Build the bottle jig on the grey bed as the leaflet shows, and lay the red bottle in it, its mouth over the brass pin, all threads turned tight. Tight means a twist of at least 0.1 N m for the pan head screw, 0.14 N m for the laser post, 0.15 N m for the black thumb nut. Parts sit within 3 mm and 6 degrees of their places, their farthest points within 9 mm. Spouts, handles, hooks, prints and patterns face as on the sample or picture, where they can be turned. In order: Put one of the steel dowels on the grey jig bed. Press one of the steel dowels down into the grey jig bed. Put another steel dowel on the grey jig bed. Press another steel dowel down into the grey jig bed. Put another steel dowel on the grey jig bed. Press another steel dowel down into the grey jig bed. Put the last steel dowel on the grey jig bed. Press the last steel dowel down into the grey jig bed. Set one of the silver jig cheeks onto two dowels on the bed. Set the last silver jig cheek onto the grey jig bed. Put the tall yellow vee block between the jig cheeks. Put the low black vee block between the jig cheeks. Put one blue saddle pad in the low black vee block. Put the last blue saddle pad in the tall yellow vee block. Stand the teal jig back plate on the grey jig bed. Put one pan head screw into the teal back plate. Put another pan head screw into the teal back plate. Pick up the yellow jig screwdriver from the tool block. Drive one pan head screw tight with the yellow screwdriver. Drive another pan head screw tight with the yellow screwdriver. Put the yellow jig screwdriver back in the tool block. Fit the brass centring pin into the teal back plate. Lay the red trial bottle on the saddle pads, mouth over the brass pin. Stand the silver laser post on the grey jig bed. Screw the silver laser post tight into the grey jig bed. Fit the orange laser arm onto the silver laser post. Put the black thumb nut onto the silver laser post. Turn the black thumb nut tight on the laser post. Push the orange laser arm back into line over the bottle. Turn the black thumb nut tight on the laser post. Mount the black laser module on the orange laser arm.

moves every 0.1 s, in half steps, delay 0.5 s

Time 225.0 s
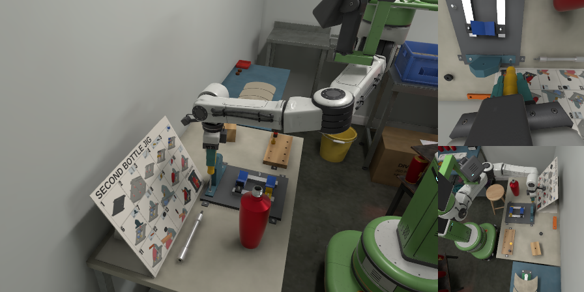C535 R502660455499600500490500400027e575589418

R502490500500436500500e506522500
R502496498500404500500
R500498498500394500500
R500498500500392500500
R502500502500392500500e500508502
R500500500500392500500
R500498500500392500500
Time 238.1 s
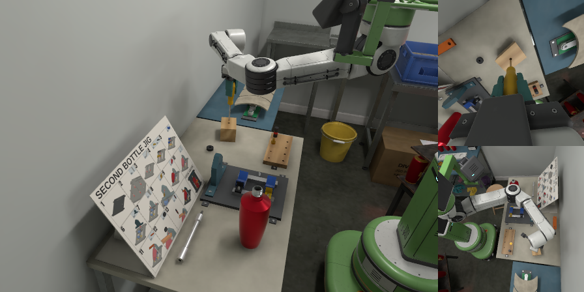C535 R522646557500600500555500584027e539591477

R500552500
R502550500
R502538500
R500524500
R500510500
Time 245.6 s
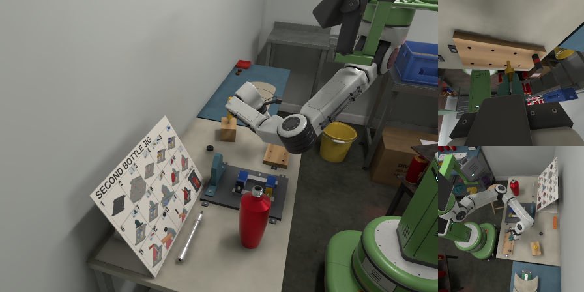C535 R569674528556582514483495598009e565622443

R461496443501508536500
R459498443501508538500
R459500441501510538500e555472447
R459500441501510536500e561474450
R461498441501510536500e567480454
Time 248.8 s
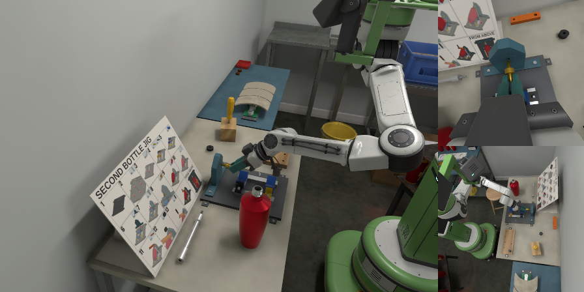C535 R521678469433571521530500595009e620607405

R474502507
R474504507
R476504507
R480504505
R480504505
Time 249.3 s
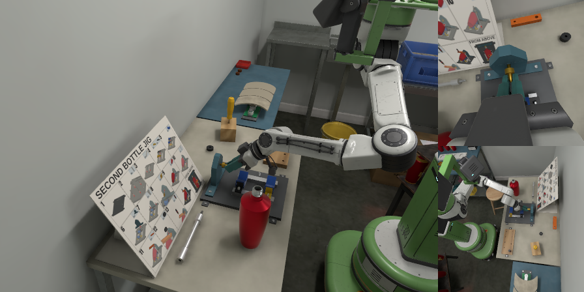C535 R517678470433571521530500595009e616607406

hold
hold
R476506507
R472506507
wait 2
R480504505
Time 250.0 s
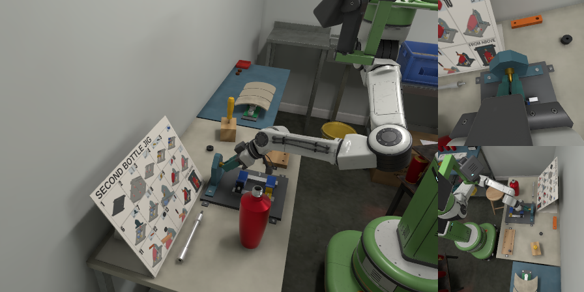C535 R515678471434572521530500595009e613608407

R486502504
R492500502
R498500500502500504515
R500500502
R500498502500500502500
hold
R498498502
hold
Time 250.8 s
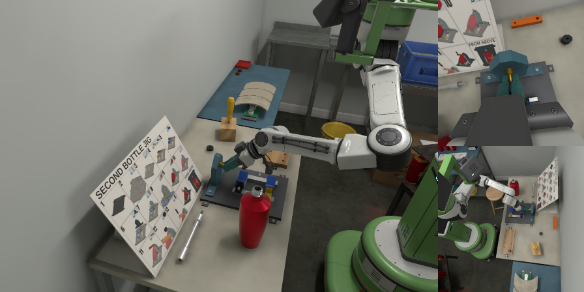C535 R515678471434572521530500595009e613608407

hold
hold
hold
R518482492
R534464487498502500540
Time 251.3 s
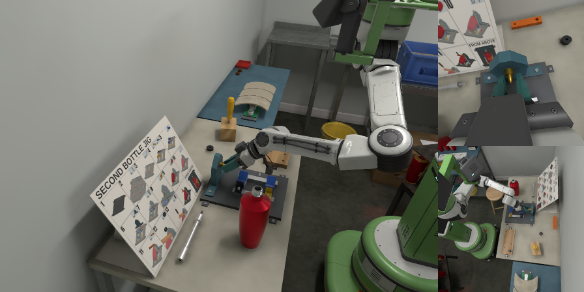C535 R515678471433571521530500595024e614608407

R536462483490506496540
R529474481480512491540
R521482481472518489540
R519488478468520489540
R517490478468520489540e458426495
R515490478468518489540
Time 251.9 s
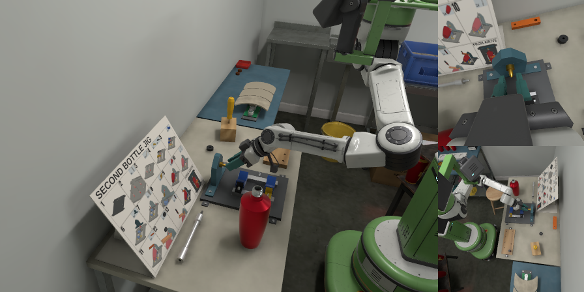C535 R519673469433571521531501595024e617605405

R515488478468518489534
R515488478468518487500
R515488476468518487500e474462503
R515488476468520487500e494492500
R515490476468520489500e502508498
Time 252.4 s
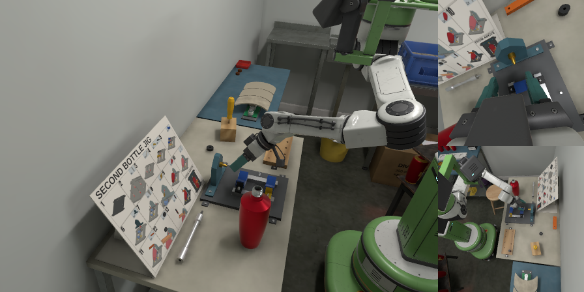C535 R525669463443581511546521586065e611587402

R515492476468518489500e498514502
R515496474468518489500e492506504
R515496474468518487500e492506500
R515496474468518487500e490506502
R517500474468518489500e494510500
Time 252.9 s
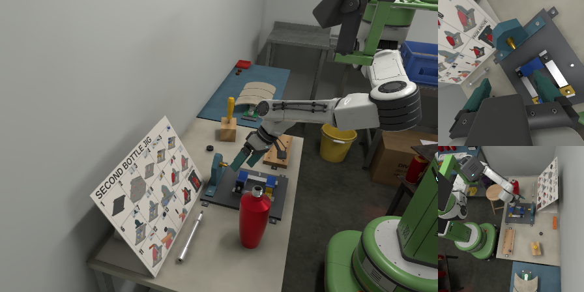C535 R529666457452588495563538568094e603576403

R515498472468520489500e492508504
R515500472468518489500e494510500
R515498474468518489500e492510502
R517498474468518489500e496516502
R515498474468518487500e488504502
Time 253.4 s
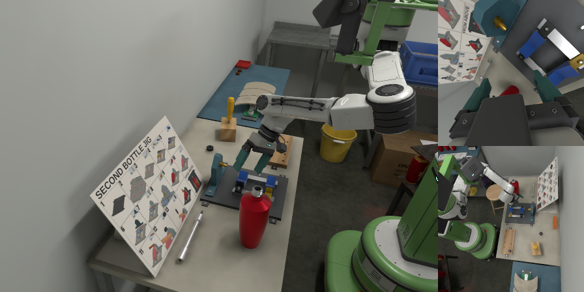C535 R532665450459589477577547543094e602578403

R515498472468518487500e490504502
R513496474468520489500e492510506
R515498474468518489500e498518502
R515500474468518489500e496520506
R513502474468518489500e488510508
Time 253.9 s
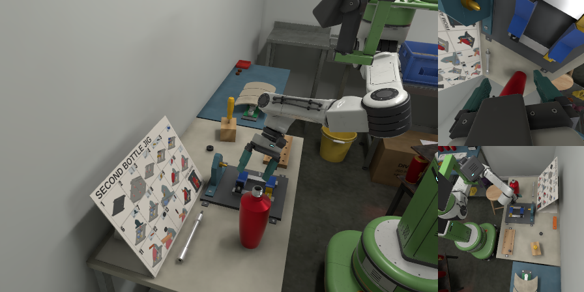C535 R537665443463583459587547515094e600581404

R513502476468520489500e486502506
R513504476468520489500e484502508
R513504476468518489500e486506506
R511504476468518487500e494514504
R513504478468518487500e500522504
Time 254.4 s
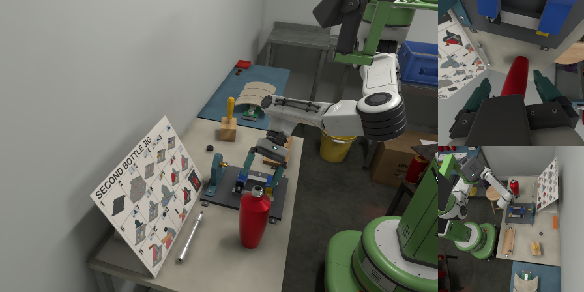C535 R540665436462573443592537487094e599584405

R513504478468518489500e492510504
R511504478468518489500e492508504
R507504476470518489500e500510502
R501510474478512491500e504508498
R491514470486508496500
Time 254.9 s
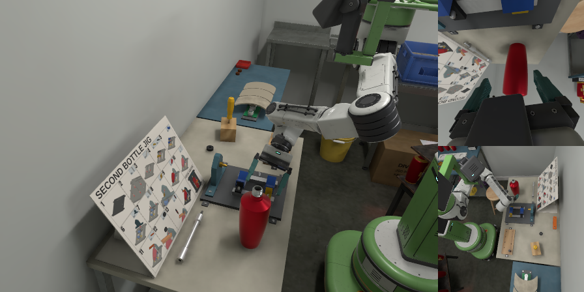C535 R543666430458559431590520462094e596586406

R489512476
R492508486
R496504492
hold
hold
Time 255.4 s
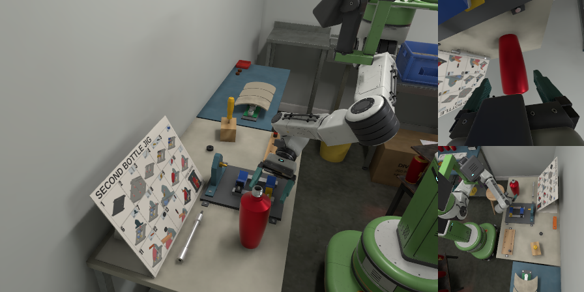C535 R545668423452545424585501447094e595588407

hold
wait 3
R490508484
R481518467
R475524459
R475524461
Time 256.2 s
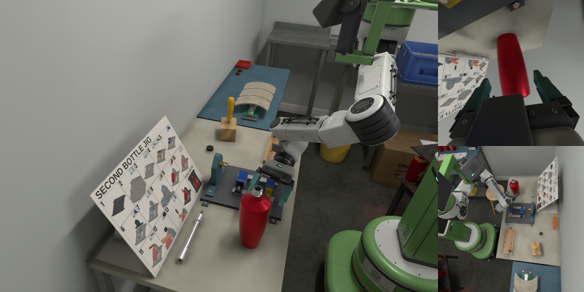C535 R543669420452544424584500446094e596588406

R475524461
R477524459
R477522461
R481520467e514514496
R488512482e516514496
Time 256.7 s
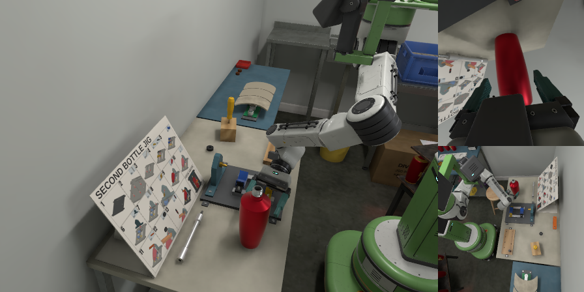C535 R539673414452544424584500446094e596588406

hold
hold
R500500500500500500460
R500498500500500500460
R500498500500500500460
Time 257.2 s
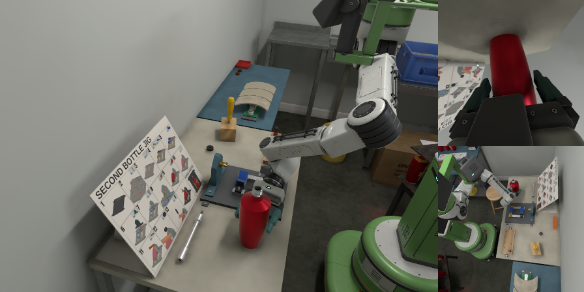C535 R533679404452544424584500446094e597590406

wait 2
R500500500500500500460
R500500500500500500490
R500500500500500500490
R500500500500500500490
hold
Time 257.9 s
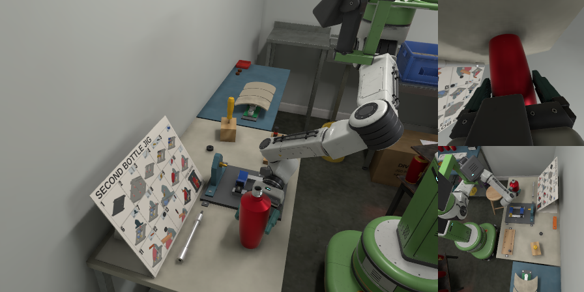C535 R533679404452544424584500446085e598591406

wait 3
R500474502
R500450504502502498500
R502446512504508488500
R507462524507514478500e516448488
R509474534509518472500e522462491
R511480536511520470500
R509484536511520470500e524472491
R509484536511520470500e520476493
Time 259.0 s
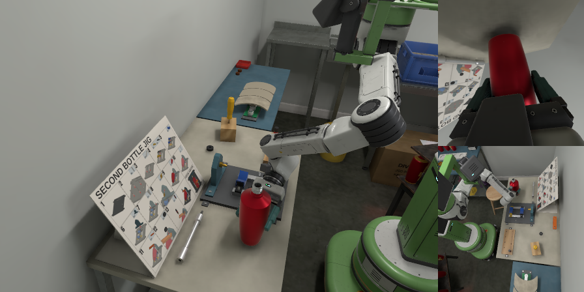C535 R533675404452545425584500446085e599587405

R511486536513520468500e520478495
R509482538513522468500e510470498
R513484536511520470500e506470500
R513482536511520470500e506478500
R513486538511520470500e500480502
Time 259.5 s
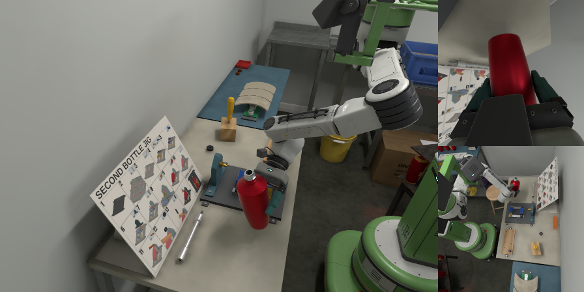C535 R535668413454563437572485433085e603575403

R513486536511520470500e498486502
R513492538513520468500e500500500
R513494538513520468500e502514498
R515498540511520470500e496522500
R515498540511520470500e490530498
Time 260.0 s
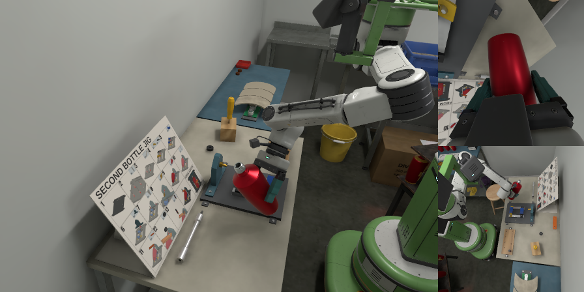C535 R538665422465580452552475419085e606569402

R515498540511520468500e490532502
R515498540511520470500e486536502
R517500540513520470500e484538506
R517498540513520468500e476528507
R515496540511520468500e468526511
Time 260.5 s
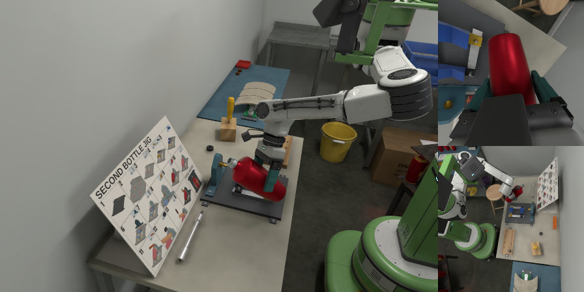C535 R542663432482593467528472408085e606570402

R517498540511520470500e470536513
R517498538511520470500e466528515
R517496538511520470500e466532517
R515494538511520468500
R515498536511520470500
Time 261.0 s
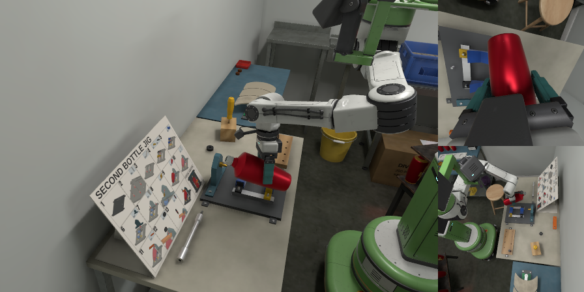C535 R546663443505598479503478402085e601579404

R513512532509516474500
R511526526507512480500
R506538514504508488500
R502542504
R500532500
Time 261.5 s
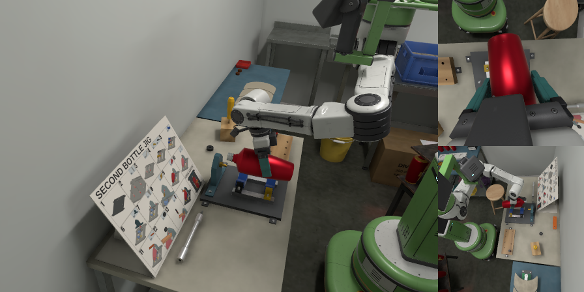C535 R550663454529594485480491402085e592587408

R500518500
R500506500
R500502500
hold
hold
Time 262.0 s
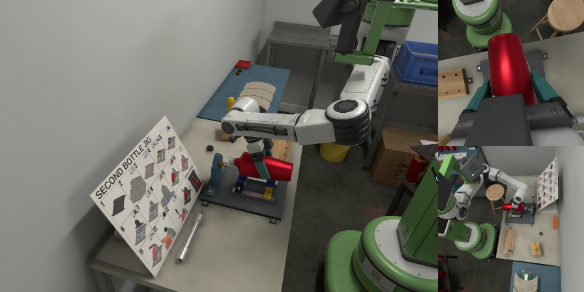C535 R553671459543589486470500405085e585594413

hold
hold
hold
R494502502
R488508504502500502500
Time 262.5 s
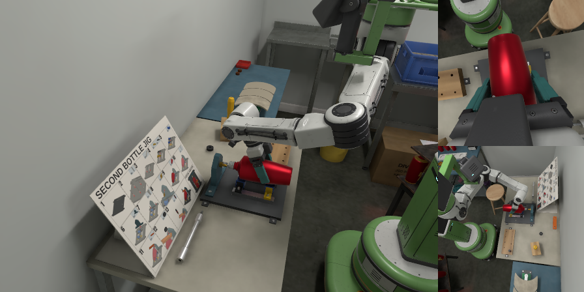C535 R553675459542590486470500405085e585596413

R482508506
R480502505
R480500507500500502500
R482500506
R488502504500500504500
R494502502
R500500500502500502500
hold
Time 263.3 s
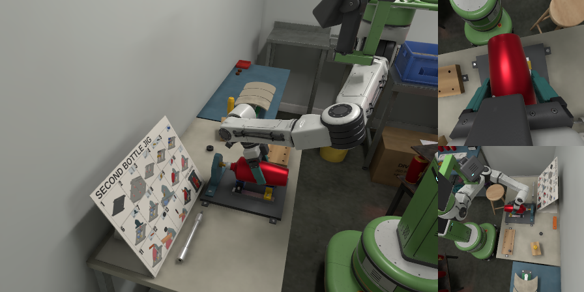C535 R549676460542590487470500405085e583597415

hold
hold
R500502500500500500510
hold
hold
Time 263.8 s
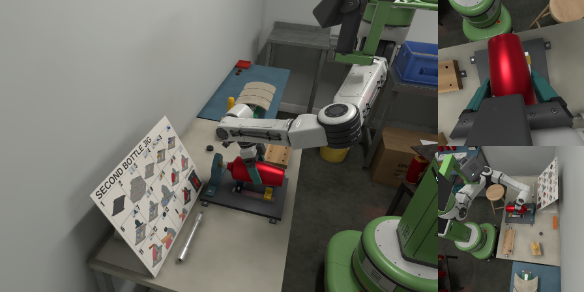C535 R547677461540591488470500405085e582598416

hold
hold
hold
hold
hold
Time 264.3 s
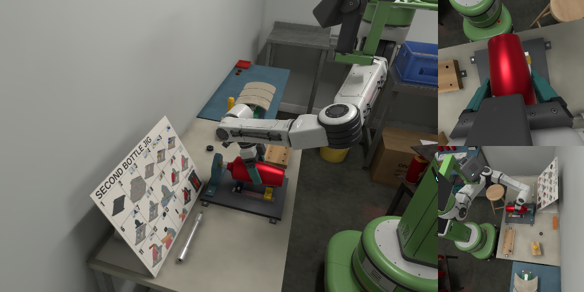C535 R547677461540591488470501405085e582598415

R492478504
R484454506
R480438505e484460500
R484434504
R492434504
R498442502e502484496
R500466500e504494496
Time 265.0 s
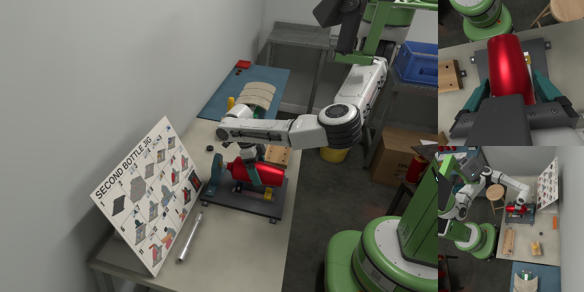C535 R546676461540591488470501405094e582597415

R502488500e504504498
Re500500500
hold
hold
Re500508502
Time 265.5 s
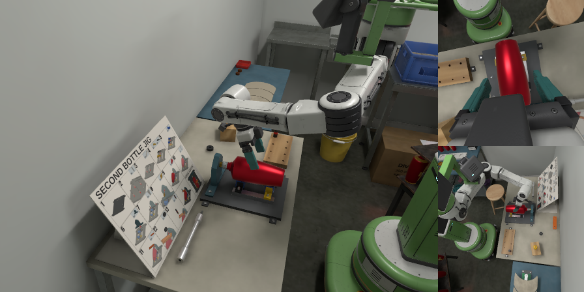C535 R543660462539591488470501405094e580589415

Re506526502
R500500500
hold
hold
hold
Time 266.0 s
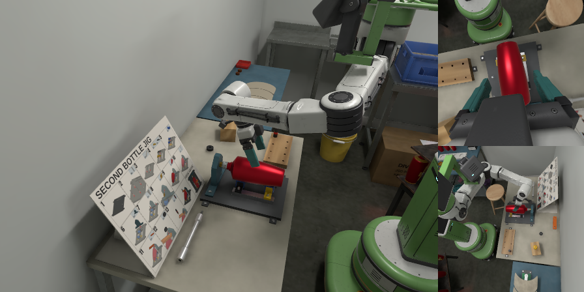C535 R543659462540591488470501405094e580589415

B499502500
B495508500
B491516500
B488523500
B485528500
B482532500
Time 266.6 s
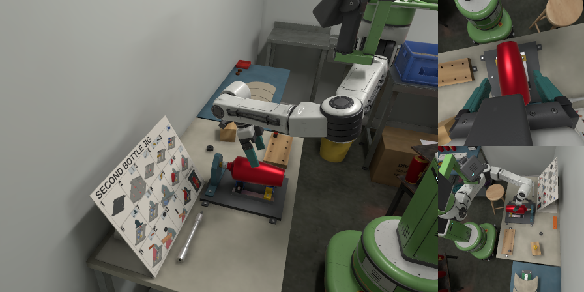C535 R543659462540591488470501405094e581592415

B480535500
B479537499
B480537499
B481535500
B482531500
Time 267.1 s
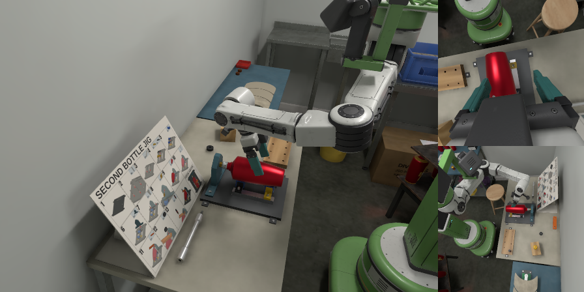C535 R545659449540591488470501405094e583592404

B484527500
B488522500
B492515500
B496508500
hold
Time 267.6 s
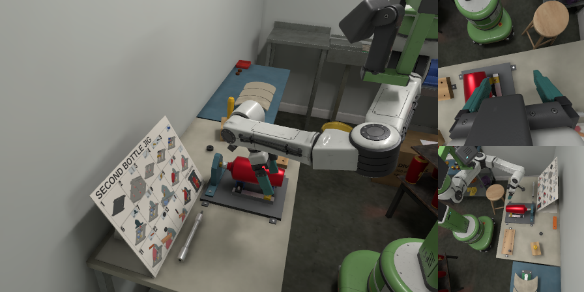C535 R550659427540591488470501405094e587592382

hold
hold
hold
R488504500498492506460e494488502
R474510499494482512460e488478504
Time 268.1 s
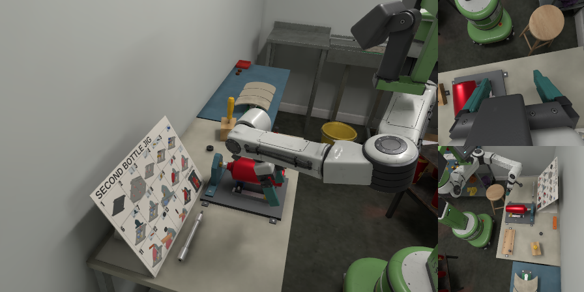C535 R552659417540591488470501405094e590592371

R462516499492474516460e486482506
R456518501492470518500
R454518501489470520460
R454518499489470522460
R452516499489470522466
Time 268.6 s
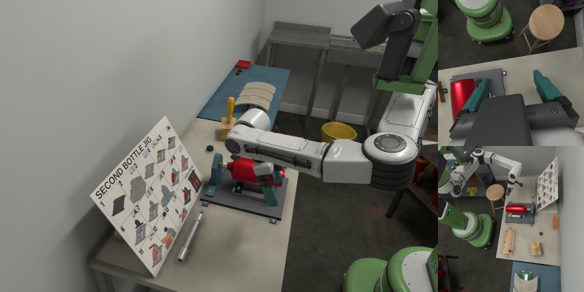C535 R550659417538592488474499404094e589591370

R452516497489470520500
R454518499489470520500
R456518499489470520500
R454516499489470520500
R454516497489470520500
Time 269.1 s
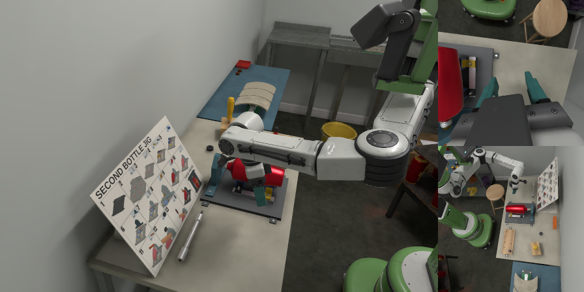C535 R539664417525596488501488401055e586590372

R454516497489470520500
R454516497489468520500
R454516499489468520500
R454516497489470522500
R456516497489470522500
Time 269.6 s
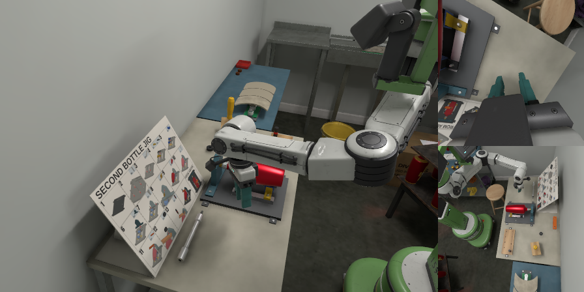C535 R526669417512598484531481407034e583593375

R456516495489470520500
R456516497489470520500
R454514497489470520500
R454514497487470520500
R456514495487470520500
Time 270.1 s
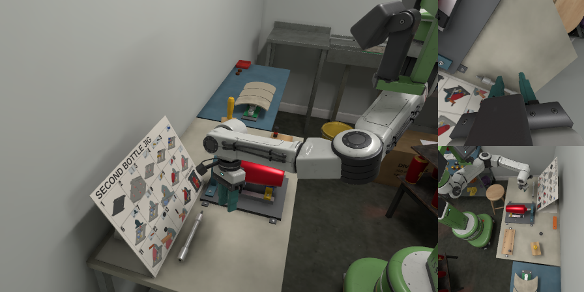C535 R514673416500597476560481422034e578596380

R458514497489470520500
R458514495489470520500
R458516497489470520500
R460518497489472520500
R472526497494480514500
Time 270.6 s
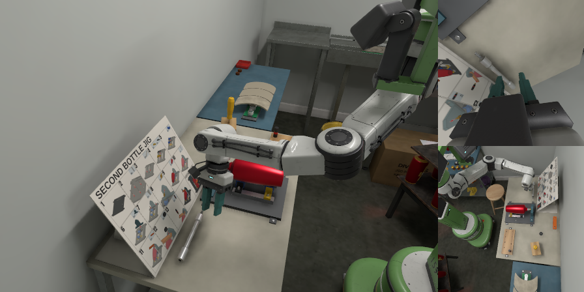C535 R502678415491593465581487444034e572599387

R484534498496490508500
R494528498498496504500
R498518502
R500508500
hold
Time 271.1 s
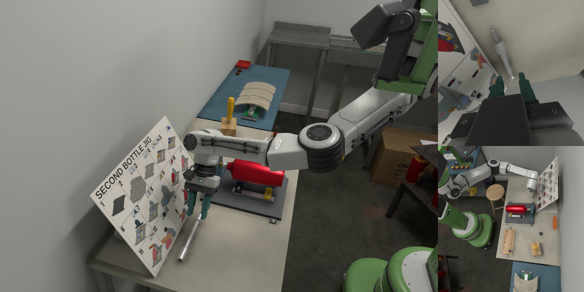C535 R491682414486588454595498468034e565603397

R500500500
hold
hold
hold
hold
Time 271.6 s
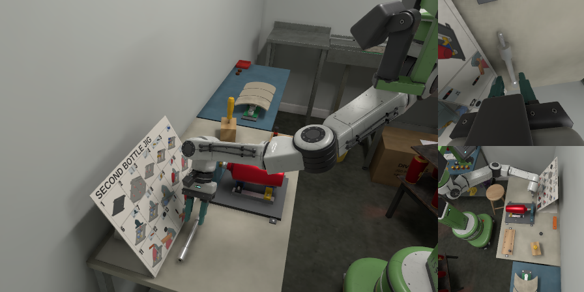C535 R490688414486587452596500471034e564606401

R500518500
R500536498
R502544498
R500536500
R500522500
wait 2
R500498500500500500466
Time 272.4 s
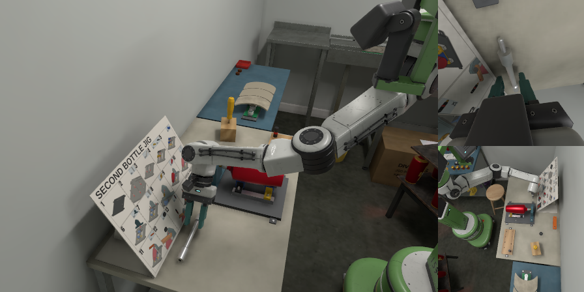C535 R490693413486587453596500471034e564608403

hold
hold
hold
hold
hold
hold
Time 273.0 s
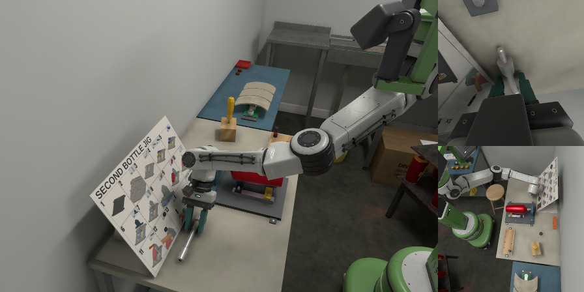C535 R490697413486587452596500471034e564611405

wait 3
R502474502
R502446506502500500500e499468478
R505426520510500496500
R513420540520500493500
R517414556528500491500
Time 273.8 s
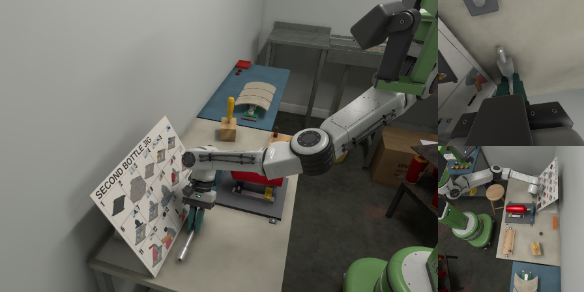C535 R490697413486587452596500471013e564611405

R518410564532500491500
R520410569532500489500
R520408571534500489500e500476488
R520408571534500489500e498476492
R522406571534500489500e496480496
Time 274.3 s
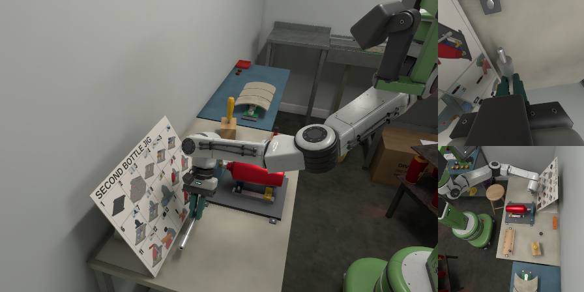C535 R491684418488590459596500471013e565604399

R522406571534500489500e496486500
R524408571534500489500e496490502
R536418571536500489500
R552432573536500487500
R572454568536500487500e522536487
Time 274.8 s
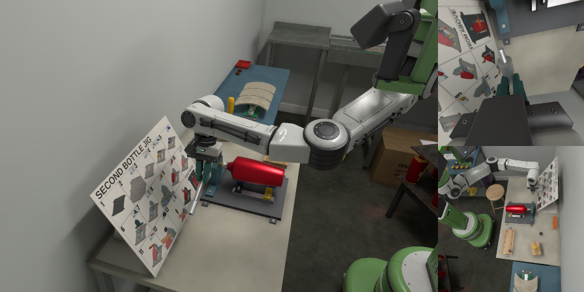C535 R496660435496599488596500471013e566598395

R590474564536500489500e537554479
R600488561536500489500e547568477
R602494561536502489500e550576485
R604496561534502489500e554580491
R605496559534500489500e558582497
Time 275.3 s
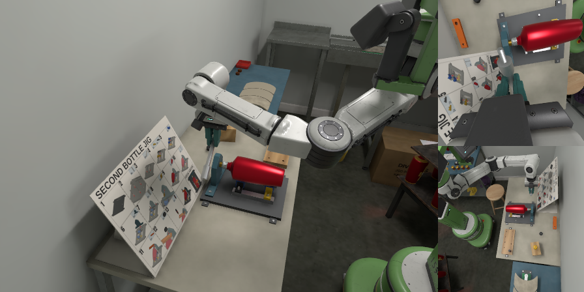C535 R505638454506598520596500471013e566598394

R597506554536500487500e564590506
R587520550538500487500e574598516
R565548540538500487500e583604528
R541572527536500489500e589600538
R520590515534502489500e583588546
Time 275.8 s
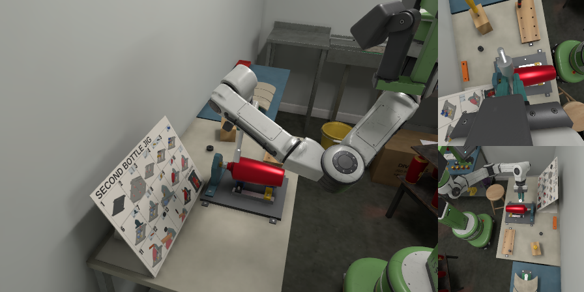C535 R530634470515586549595500470013e577615390

R508592508528502491500e569570548
R502578504518500494500e547546535
R502556502508500496500e527524521
R500534500
R500520500500500500500
